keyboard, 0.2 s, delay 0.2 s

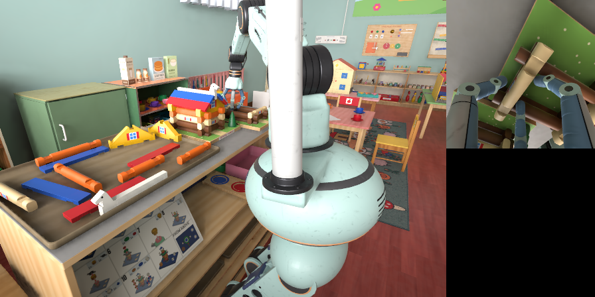R 50 310 1269, -6 100 1, 82 5 -57, 53, tips 0 -35 147, 30 17 147, -30 17 147. Base. Camera 1197, 0 40 92, 100 -1 0

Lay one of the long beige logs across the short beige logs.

> a4 r25 s2 x1
